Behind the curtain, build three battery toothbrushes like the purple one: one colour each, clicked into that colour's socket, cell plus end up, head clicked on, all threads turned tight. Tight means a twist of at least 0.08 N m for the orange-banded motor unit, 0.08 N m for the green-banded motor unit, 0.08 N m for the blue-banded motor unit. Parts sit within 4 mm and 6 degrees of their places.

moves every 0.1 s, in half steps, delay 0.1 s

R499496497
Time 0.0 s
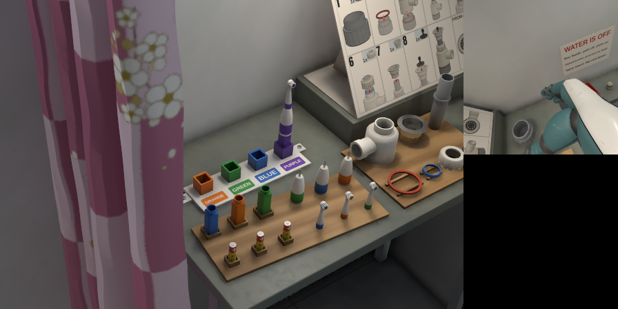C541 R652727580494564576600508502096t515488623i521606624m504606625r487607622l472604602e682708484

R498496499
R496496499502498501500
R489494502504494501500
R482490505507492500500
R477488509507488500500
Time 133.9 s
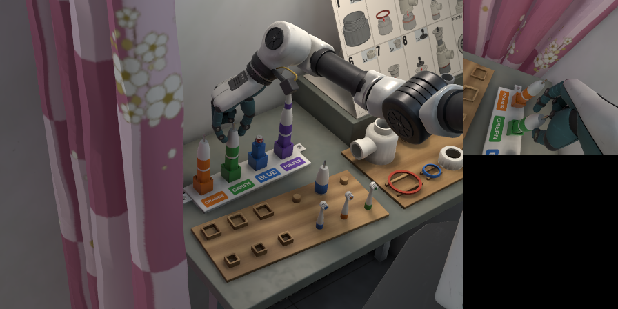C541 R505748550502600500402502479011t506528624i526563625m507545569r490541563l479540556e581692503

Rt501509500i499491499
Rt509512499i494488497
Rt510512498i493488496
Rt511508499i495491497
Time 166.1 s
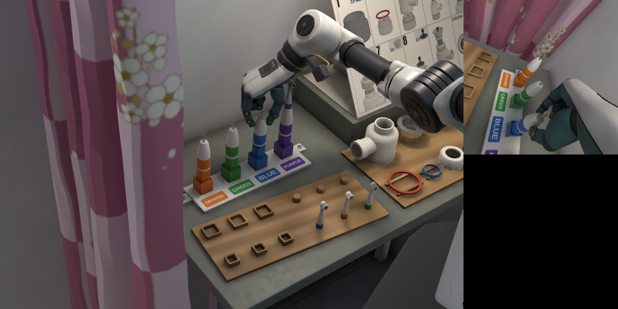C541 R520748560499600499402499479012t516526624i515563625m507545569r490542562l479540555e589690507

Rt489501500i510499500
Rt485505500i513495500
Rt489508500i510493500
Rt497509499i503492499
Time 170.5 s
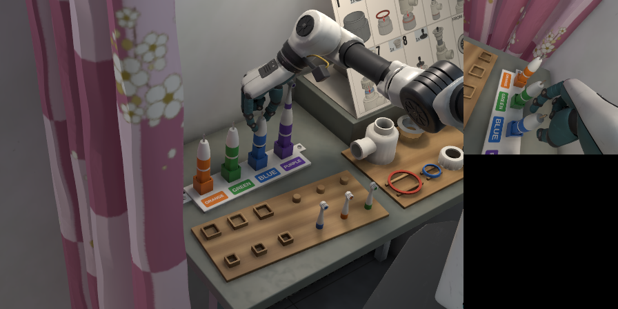C541 R520748560499600499402499479005t500531624i530559625m507545569r490542562l479540555e589690507

Rt510512498i493487496
Rt510507499i494491497
Rt510506499
Rt510506498
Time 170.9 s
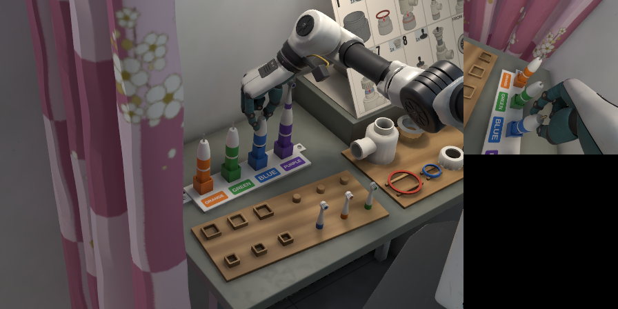C541 R520748560499600499402499479000t504535624i526556625m507545569r490542562l479540555e589690507

Rt511508498i495491496
Rt512509497
Rt512510497i494491496
Rt511511496
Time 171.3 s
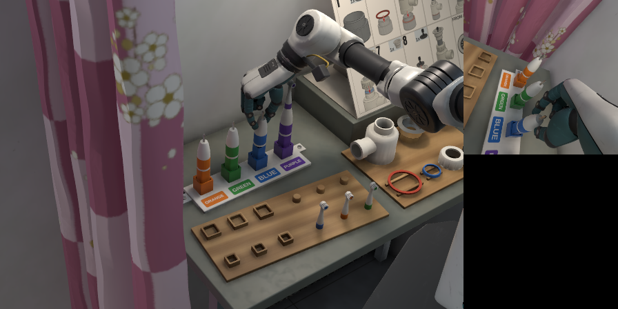C541 R520748560499600499402499479005t508531624i522558626m507545569r490542562l479540555e589690507

Rt510513496i496490496
Rt509514496
R501496496t504500500i498503500
Rt502497499i499506500
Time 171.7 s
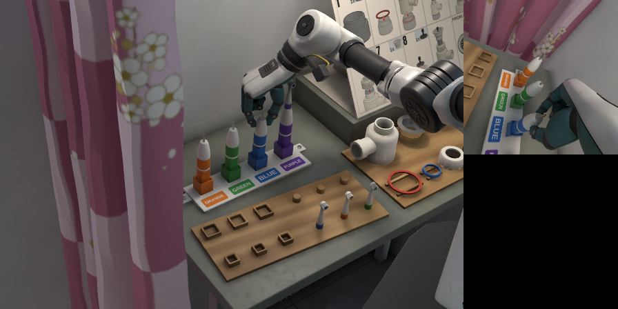C541 R520748560499600499402499479008t515529624i516559625m507545569r490542562l479540555e589690507

Rt500496499
Rt496497500i503504500
Rt490500500i509500500
Rt486505500i513495500
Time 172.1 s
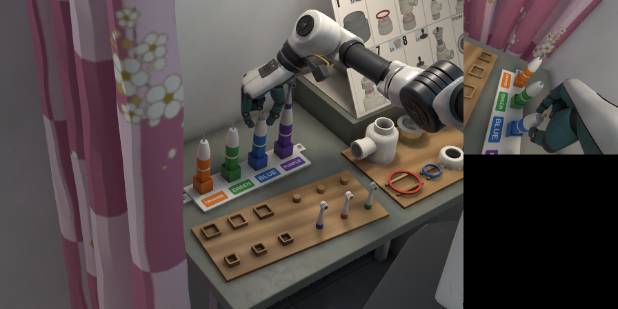C541 R520748560499600499402499479015t513525624i517565625m507545569r490542562l479540555e589690507

Rt488508500i512493500
Rt495509500i505492499
Rt504510499i497490498
Rt509512498i493488496
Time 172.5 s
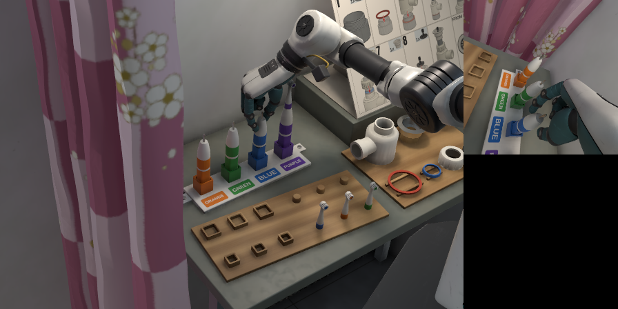C541 R520748560499600499402499479002t501533624i530557625m507545569r490542562l479540555e589690507

Rt511507499
hold
Rt510506499i495492497
Rt510507498i494492496
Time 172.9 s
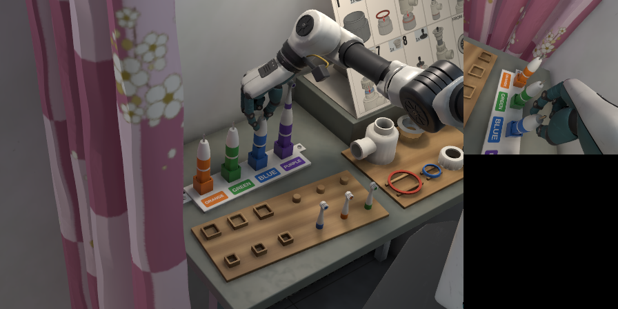C541 R520748560499600499402499479000t504535624i527555625m507545569r490542562l479540555e589690507

Rt511507498
R502498497t512509497i495491496
Ri495490496
Rt511511496
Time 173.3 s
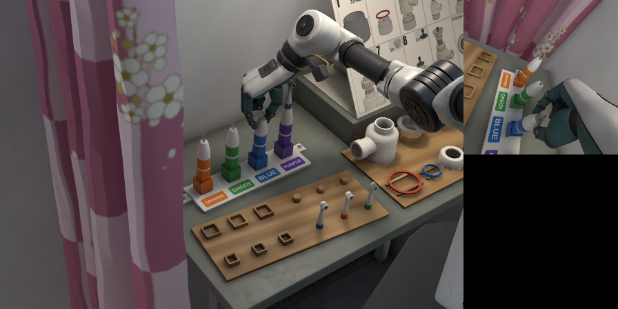C541 R520748560499600499402499479005t509531624i521558625m507545569r490542562l479540555e589690507

Rt510513496
Rt505500499i498502500
Rt503498499i498505500
Rt502496499i498506500
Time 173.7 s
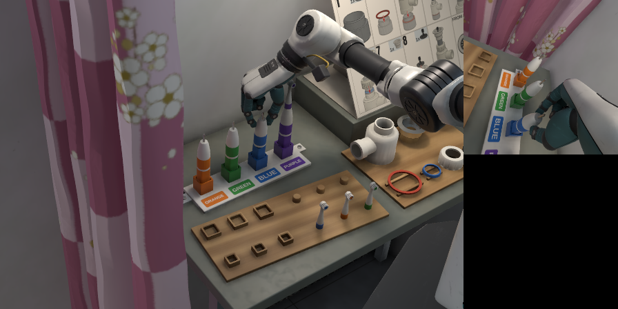C541 R520748560499600499402499479009t515528624i516560625m507545569r490542562l479540555e589690508

Rt500497500i501505500
Rt493499500i507502500
Rt487503500i512497500
Rt486507500i513493500
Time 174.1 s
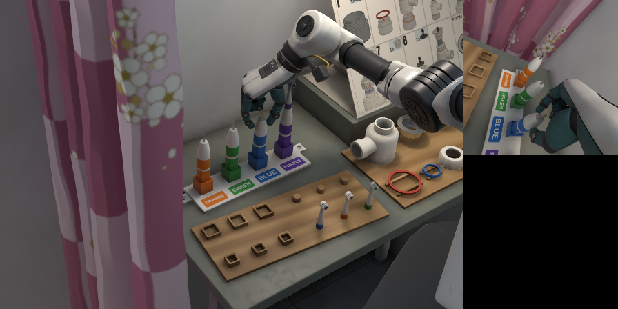C541 R520748560499600499402499479015t511525624i520565625m507545569r490542562l479540555e589690507

Rt491508500i507493500
Rt500510500i500491499
Rt508512499i494488497
Rt510512498i493487496
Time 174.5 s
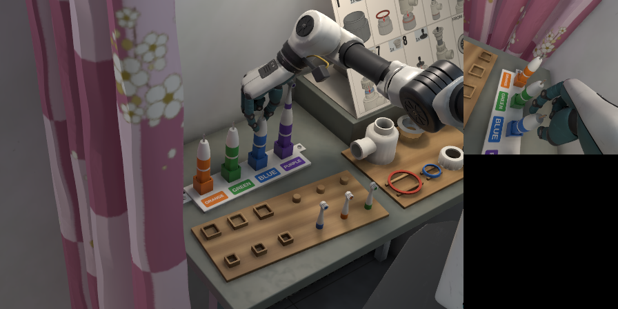C541 R520748560499600499402499479000t502535624i529556625m507545569r490542562l479540555e589690507

Rt510506499i495491497
Ri495492497
Rt511506499i495492496
Rt511507498i494492496
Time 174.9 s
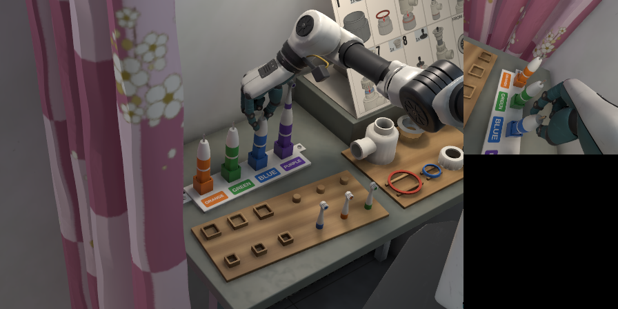C541 R520748560499600499402499479001t504534624i526556626m507545569r490542562l479540555e589690507

Rt512508497
Rt512510497i495491496
Rt511511496i496490496
Rt510512496i497490496
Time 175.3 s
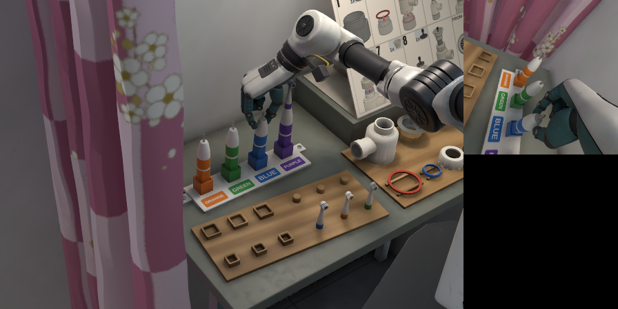C541 R520748560499600499402499479006t510530624i520558625m507545569r490542562l479540555e589690507

hold
Rt503499499i498504500
Rt502496499i499507500
Rt501496500
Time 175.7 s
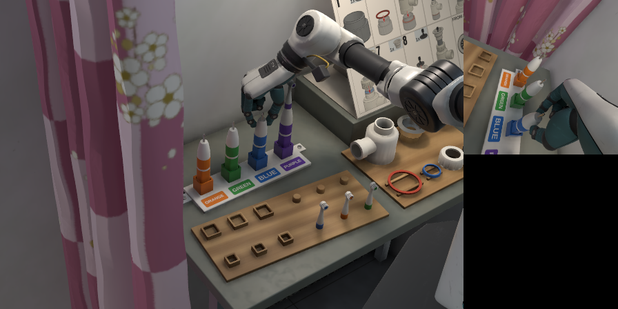C541 R520748560499600499402499479009t515528624i516560625m507545569r490542562l479540555e589690507

Rt496497500i504503500
Rt489501500i510499500
Rt485506500i513495500
Rt489508500i510493500
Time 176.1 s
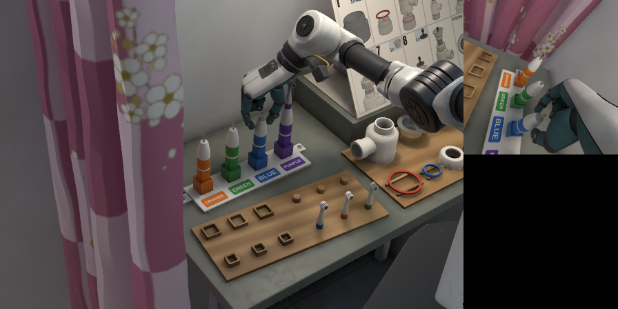C541 R520748560499600499402499479013t508526624i523564625m507545569r490542562l479540555e589690507

Rt497509500i503492499
Rt505511499i496489498
Rt510512499i493487497
Rt510506499i494491497
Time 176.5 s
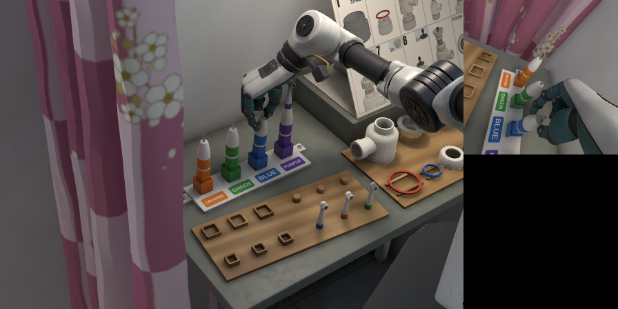C541 R520748560499600499402499479000t503536624i528555625m507545569r490542562l479540555e589690507

Rt510506499
hold
Rt511507498i496492496
Rt512507498i495492496
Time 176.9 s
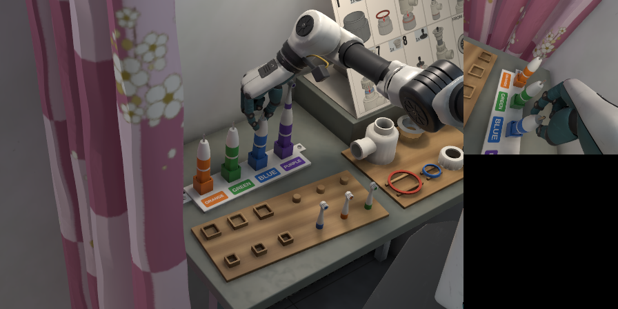C541 R520748560499600499402499479000t505535624i525556625m507545569r490542562l479540555e589690507

Rt512508497i494491496
Rt512510497i495491496
Rt511511496i496490496
Rt510512496
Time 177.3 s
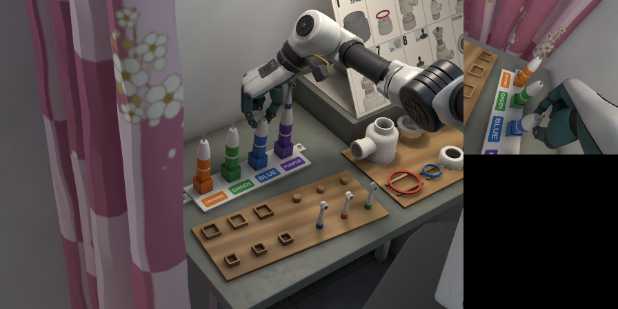C541 R520748560499600499402499479006t511531624i518558625m507545569r490542562l479540555e589690508

Rt505499500i499503501
Rt503496500i499506501
Rt502495499i499507500
Rt498497500i502505500
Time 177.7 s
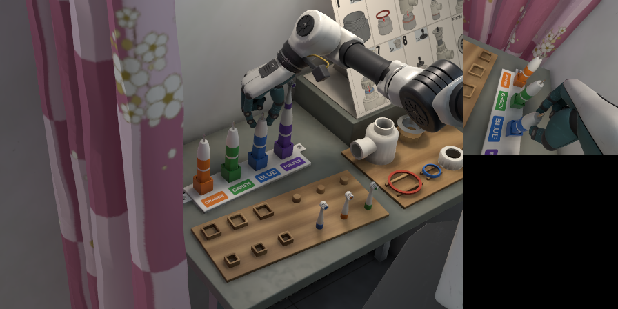C541 R520748560499600499402499479011t516527624i515562626m507545569r490542562l479540555e589690508

Rt491500500i508501500
Rt486504500i513496500
Rt486507500i512493500
Rt494508500i506493499
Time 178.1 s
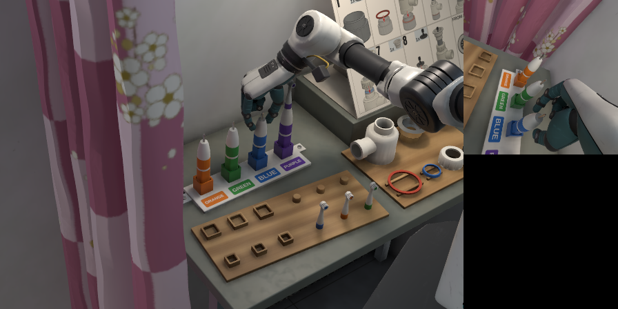C541 R520748560499600499402499479011t505527624i526562626m507545569r490542562l479540555e589690507

Rt502510499i498491498
Rt509512499i494488497
Rt509511498i493488496
Rt510506499i495491497
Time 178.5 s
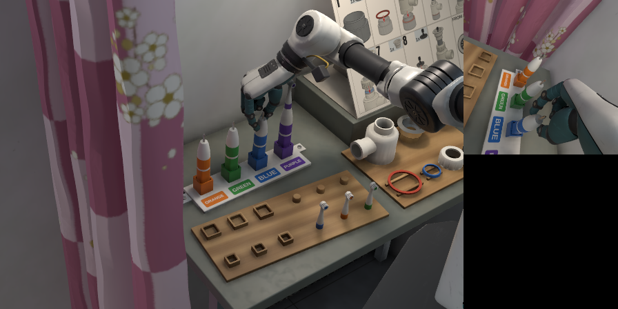C541 R520748560499600499402499479000t504536624i527555625m507545569r490542562l479540555e589690507

Ri495492497
Rt510506498i495492496
Rt511507498i495492496
Rt512508497i495492496
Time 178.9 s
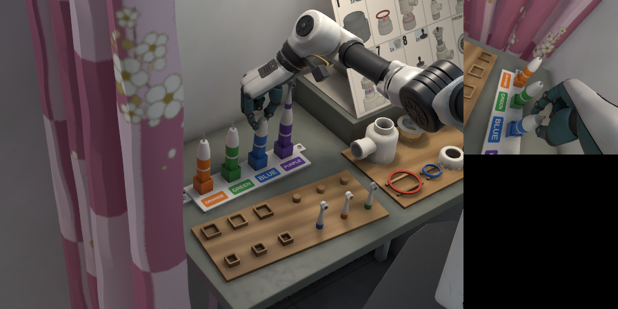C541 R520748560499600499402499479002t505534624i524556625m507545569r490542562l479540555e589690507

Rt512509497i496491496
Rt511511496i496490496
Rt510512496
hold
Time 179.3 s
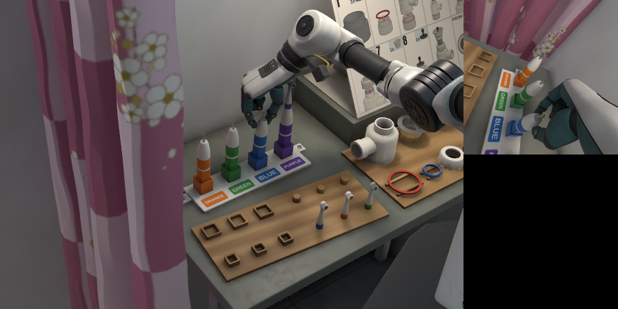C541 R520748560499600499402499479006t512530624i517558625m507545569r490542562l479540555e589690508

Rt504498500i499505501
Rt503495500i499508501
Rt500496500i500507500
R501496496t494498500i505503500
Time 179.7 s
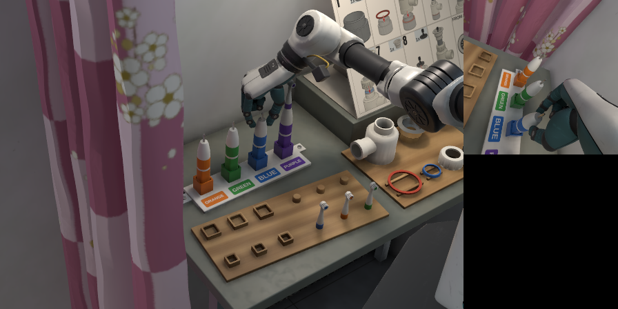C541 R520748560499600499402499479013t516526624i516563626m507545569r490542562l479540555e589690507

Rt488502500i511498500
Rt486506500i513494500
Rt490508500i509493500
Rt498509500i501491499
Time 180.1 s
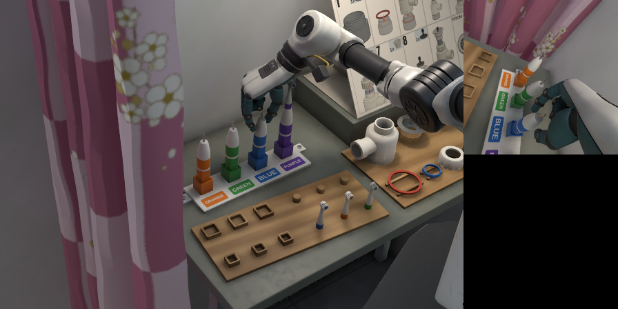C541 R520748560499600499402499479009t503529624i528561626m507545569r490542562l479540555e589690507

Rt506511499i495489497
Rt510512498i493487496
Rt510506499i495491497
Rt510505499i495492497
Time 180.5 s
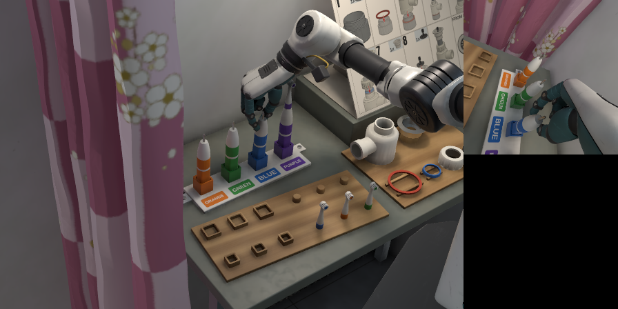C541 R520748560499600499402499479000t504537624i527555625m507545569r490542562l479540555e589690507

hold
Rt511507498i495492496
Rt511508497i495492496
Rt512509497i495492496
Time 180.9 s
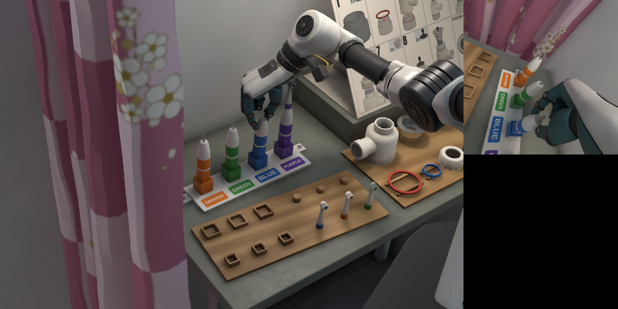C541 R520748560499600499402499479002t506533624i523556625m507545569r490542562l479540555e589690507

Rt511510496i495491496
Rt511512496
hold
Rt504499500i499503501
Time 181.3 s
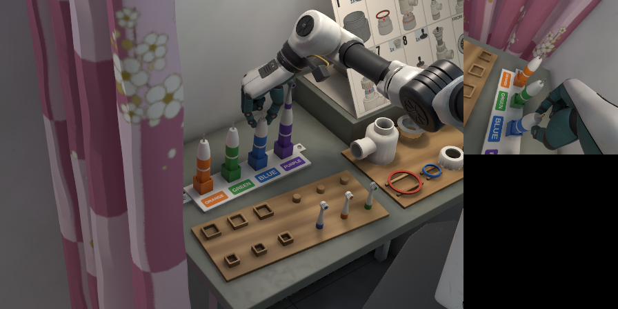C541 R520748560499600499402499479006t513530624i516558625m507545569r490542562l479540555e589690507

Rt503496500i499507501
Rt501495500i499507500
Rt497497500i503504500
Rt490500500i509500500
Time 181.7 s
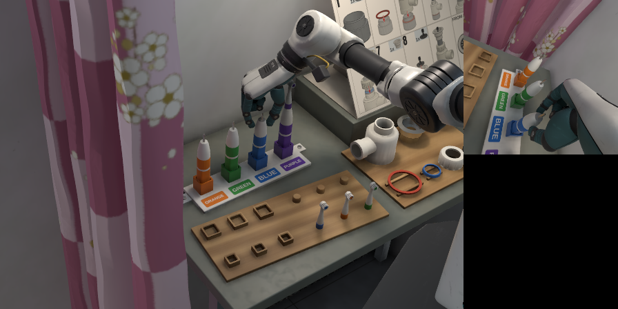C541 R520748560499600499402499479014t516526624i515564625m507545569r490542562l479540555e589690507

Rt486505500i513495500
Rt487507500i511493500
Rt495508499i504492499
R501496496t504510499i497490498
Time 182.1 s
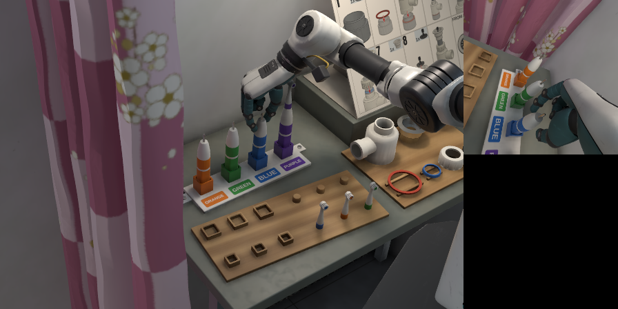C541 R520748560499600499402499479007t500530624i529559626m507545569r490542562l479540555e589690507

Rt510512498i494487496
Rt511507500i495491497
Ri495492497
Rt510506499
